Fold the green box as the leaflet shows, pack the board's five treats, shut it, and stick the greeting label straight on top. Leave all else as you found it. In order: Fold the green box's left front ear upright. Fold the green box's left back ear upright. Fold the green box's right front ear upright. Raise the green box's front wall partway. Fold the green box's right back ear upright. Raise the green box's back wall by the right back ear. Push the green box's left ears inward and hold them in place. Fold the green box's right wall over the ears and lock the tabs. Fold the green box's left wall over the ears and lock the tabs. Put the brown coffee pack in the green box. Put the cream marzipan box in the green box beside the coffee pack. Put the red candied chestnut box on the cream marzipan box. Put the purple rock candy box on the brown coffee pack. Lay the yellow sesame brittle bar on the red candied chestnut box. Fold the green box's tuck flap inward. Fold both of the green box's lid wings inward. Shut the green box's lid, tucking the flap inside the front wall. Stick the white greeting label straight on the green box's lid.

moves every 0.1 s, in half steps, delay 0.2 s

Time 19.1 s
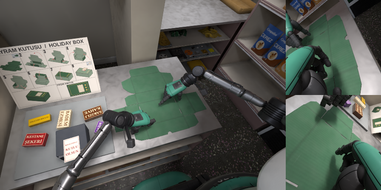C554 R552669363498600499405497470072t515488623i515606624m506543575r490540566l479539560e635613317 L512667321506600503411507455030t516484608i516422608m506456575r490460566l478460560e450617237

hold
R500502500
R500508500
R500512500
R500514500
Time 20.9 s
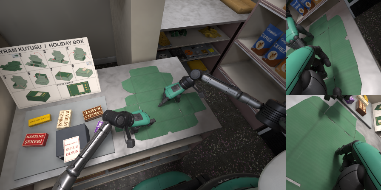C554 R552674363498600500405498470075t515484622i515605624m506543575r490540566l479539560e633615317 L512667321506600503411507455030t516484607i516422608m506456575r490460566l478460560e450617237

R506522502t500506502
hold
Rt499507502
Rt499508503i499500500
R506524500 L499504502
R506526500t499509503 L499508502
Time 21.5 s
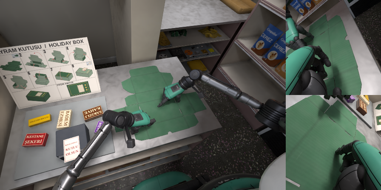C554 R552674363499600500404499470075t516484622i516606624m506543575r490540566l479539560e633615317 L512667321506600503411507455030t516484607i516422608m506456575r490460566l478460560e450617237

R506528502t499509503 L501512504
Rt499510503 L501512504
R506530502 L501512504
Rt499511503i499499500 L501512504
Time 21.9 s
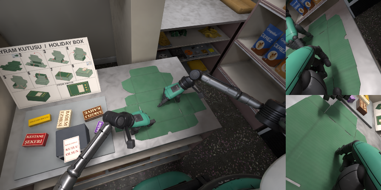C554 R552675363499600500404499470075t515485622i515606624m506543575r490540566l479539560e633615317 L512668321506600503411507455030t516484607i516422608m506456575r490460566l478460560e450618237

L501512504
Rt499512503 L498514506
Rt499513504 L498514506
Ri499498501 L501514504
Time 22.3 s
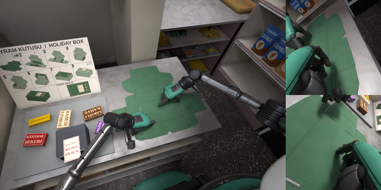C554 R552675363500600501404500470075t516485622i515607623m506543575r490540566l479539560e633615317 L513671321506600503411507455030t516484607i516422608m506456575r490460566l478460560e451618237

Rt498514504 L501512504
Ri499497501 L501512504
Rt498514504 L500512506
Ri499497501 L500514506
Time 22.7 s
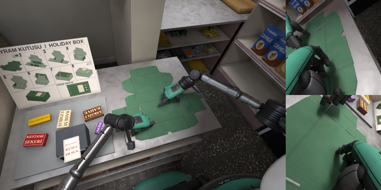C554 R552675363500600501404500470074t516486622i515607623m506543575r490540566l479539560e633615317 L512673321506600503411507455030t516484607i516422608m506456575r490460566l478460560e451619237

Rt498515504 L498514506
Ri499496501 L499512504501500498500
Rt498515504 L501512504
L501512504
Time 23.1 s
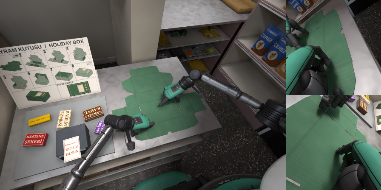C554 R552675363500600501404500470074t515486622i515607623m506543575r490540566l479539560e633615317 L512676322506600503411507455030t516484607i516422608m506456575r490460566l478460560e452620237

Rt498516504 L501510504
L499502504
Ri499495501
Rt499517504i500495501
hold
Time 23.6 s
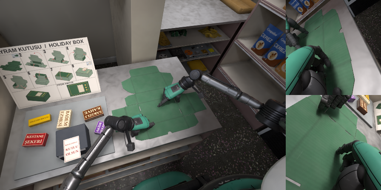C554 R552675363500600501404500471074t515486622i515607623m506543575r490540566l479539560e633615317 L513677322507600504411508455031t516485607i516422608m506456575r490460566l478460560e452620237

Ri500493502
Rt498518504i500491503
Ri500488503
Rt498519504i500487504
R504530499i500485504 L501504504
L503506503497498501500
Rt498520504 L509506505
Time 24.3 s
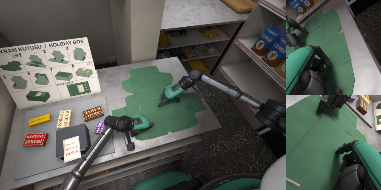C554 R552674363499600501404500471074t515486622i515605623m506543575r490540566l479539560e633615317 L513677322507600504411508455031t516484607i516422608m506456575r490460566l478460560e452620237

Rt498521505i500487503 L515506507t499500499
Rt498522505 L515502507
L509496505
Rt498522505 L504488506t500501500
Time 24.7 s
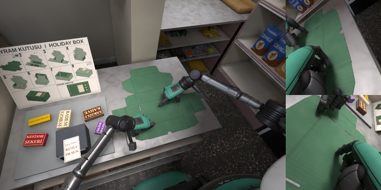C554 R552674363499600500404499471074t515485622i515604624m506543575r490540566l479539560e633615317 L514677322506600503411507454030t516484607i516422608m506456575r490460566l478460560e453621238

Rt498522505 L502480507t501501500
Rt499523505 L503478505
Ri501488503 L506476506
L510472508
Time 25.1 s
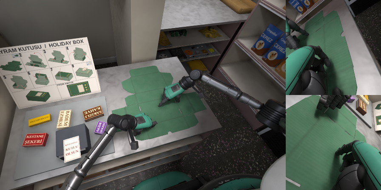C554 R552674363499600500404499471072t515486622i515604624m506543575r490540566l479539560e633615317 L515674322506600503411507454031t515484607i516422608m506456575r490460566l478460560e453621239

Ri501488503 L516468509
Rt498523504 L521468511
L529468514
L537478515
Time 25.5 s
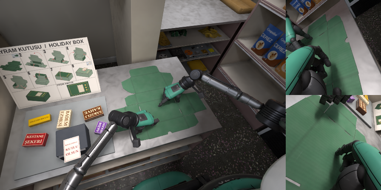C554 R552674363499600500404499471072t515487623i515603624m506543575r490540566l479539560e633615317 L517668323506600503411507454031t516485607i516422608m506456575r490460566l478460560e453620240

L542490518
L551504519
L554512522
L554520520
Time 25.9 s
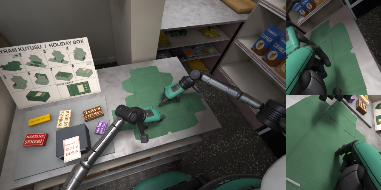C554 R552674363499600500404499471072t515487623i515603624m506543575r490540566l479539560e633615317 L525663325506600503411507454031t516485607i516422608m506456575r490460566l478460560e455621245

Rt498523505i501488503 L549526518
L541534516
Rt498524505 L531536515
L521538511
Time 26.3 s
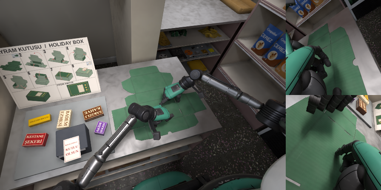C554 R552674363499600500404499471072t515487623i515603624m506543575r490540566l479539560e633615317 L536667328506600503411507454031t516485607i516422608m506456575r490460566l478460560e462625251

Rt498523505 L516536509
L510528508
Rt498522504
L491490501
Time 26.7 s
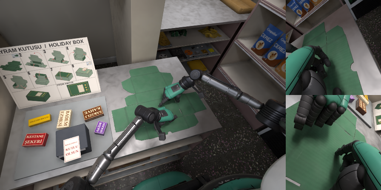C554 R552674363499600500404499471071t515487623i515603625m506543575r490540566l479539560e633615317 L541674330506600503411507454031t516485607i516422608m506456575r490460566l478460560e466628253

L478464497
Rt498522504 L460452493
L447458489
L434474497
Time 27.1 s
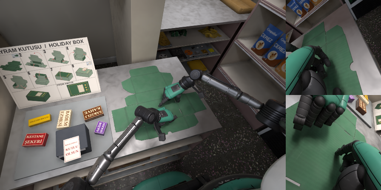C554 R552674363499600500404499471071t515487623i515603625m506543575r490540566l479539560e633615317 L540672330506600503411507454031t516485607i516422608m506456575r490460566l478460560e465628252

L425486515
L426496545
Rt498523504 L437502574
L445508589
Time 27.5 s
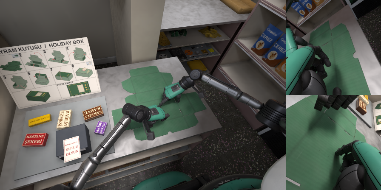C554 R552674363499600500404499471071t515487623i515603625m506543575r490540566l479539560e633615317 L527665329506600503411507454031t516485607i516422608m506456575r490460566l478460560e458623248

L446510594
L442514590
L441516588
Rt498522504 L439518587
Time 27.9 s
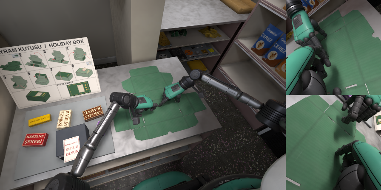C554 R552674363499600500404499471071t515487623i515603625m506543575r490540566l479539560e633615317 L515666344507600503411507454031t516485607i516422608m506456575r490460566l478460560e461621257

Rt497521504 L439518589
Rt497520504 L446522579
Rt497519504 L459526560501500503500
Rt497518504 L475528538
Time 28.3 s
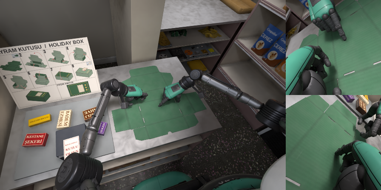C554 R552674363499600500404499471071t515487623i515603625m506543575r490540566l479539560e633615317 L503669361507600502411507454031t516485607i516422608m506456575r490460566l478460560e469617270

Rt497518504 L489528520
Rt497517504 L497522508
L499512504
L499506504
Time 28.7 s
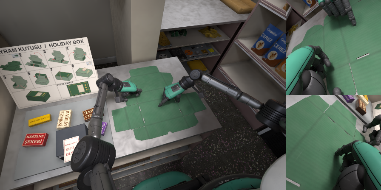C554 R552674363499600500404499471072t515486623i515602625m506543575r490540566l479539560e633615317 L497674369507600502411507455031t516485607i516422608m506456575r490460566l478460560e476613279

hold
hold
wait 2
Rt497518504 L500506506
L499506508
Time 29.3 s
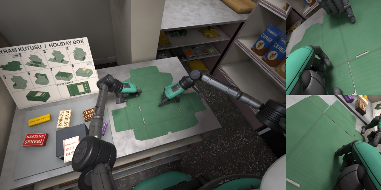C554 R552674363498600500404499471072t515486622i515602625m506543575r490540566l479539560e633615317 L497675369506600503411507454031t516485607i516422608m506456575r490460566l478460560e476613279

hold
hold
L499504504
hold
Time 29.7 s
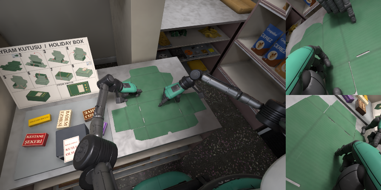C554 R552674363498600500404499471072t515486622i515602625m506543575r490540566l479539560e633615317 L497676369506600503411507454031t516485607i516422608m506456575r490460566l478460560e477613280

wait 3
L499452504
L499402502e456480485
L501374498e449472483
Rt497517504 L505386485
L517422449
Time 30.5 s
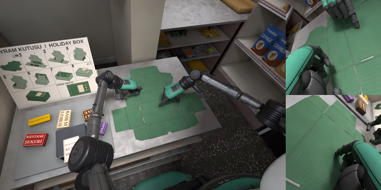C554 R552674363499600500404499471072t515486622i515602625m506543575r490540566l479539560e633615317 L497663369506600503411507454031t516485607i516422608m506456575r490460566l478460560e470610277

L529466408
L535498383
L536506379
L538510380e450508403
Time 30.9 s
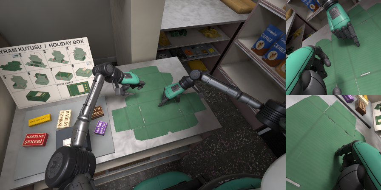C554 R552674363498600500404499471072t515486622i515602625m506543575r490540566l479539560e633615317 L500649359505600504411507454031t516485607i516422608m506456575r490460566l478460560e462611268

L537512384
L534528391
L529552408
L518586445
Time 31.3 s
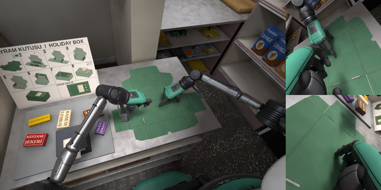C554 R552674363498600500404499471072t515486622i515602625m506543575r490540566l479539560e633615317 L508649334505600504411507454031t516485607i516422608m506456575r490460566l478460560e451614248

Ri502490502 L508608484
L501596503
L498564506
L499538504
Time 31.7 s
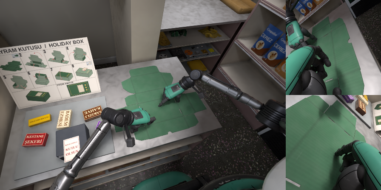C554 R552674363498600500404498471072t515486622i515602625m506543575r490540566l479539560e633615317 L512664321506600503411507454031t516485607i516422608m506456575r490460566l478460560e450617237

L499528504
Rt497518504 L501516504
hold
hold
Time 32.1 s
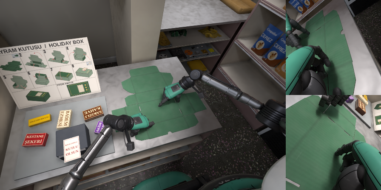C554 R552674363498600500404498471072t515486622i516602625m506543575r490540566l479539560e633615316 L512675321506600503411507454031t516485607i516422608m506456575r490460566l478460560e452620236

L499502504
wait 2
Rt497517504 L501506504
Ri501489503 L501510504
L501510504
L499508504
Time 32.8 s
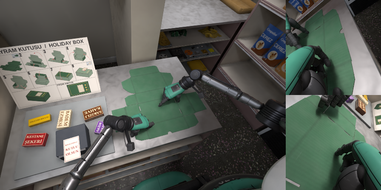C554 R552674363498600500404499471072t515486622i516602625m506543575r490540566l479539560e633615317 L512675321506600503411507454031t516485607i516422608m506456575r490460566l478460560e452620236

Ri501490502 L499508504
L501508504
L499502504
Rt497516503i501490502
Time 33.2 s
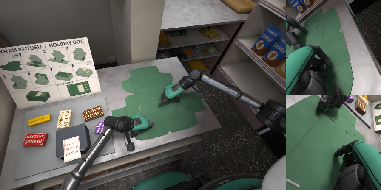C554 R552674363498600500404498471072t515486622i515601625m506543575r490540566l479539560e633615317 L512677321506600503411507454031t516485607i516422608m506456575r490460566l478460560e452620236

hold
L501502504
hold
Rt497515503
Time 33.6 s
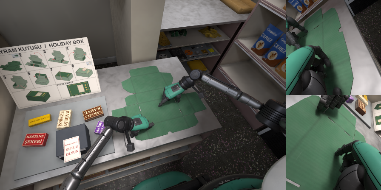C554 R552674363498600500404498471072t515485622i515602625m506543575r490540566l479539560e633615317 L512677321506600503411506454031t516485607i516422608m506456575r490460566l478460560e452620236

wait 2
L500504506t499500500
L500504506499500497500
L506506508
Rt497514503 L514506509
L516502509
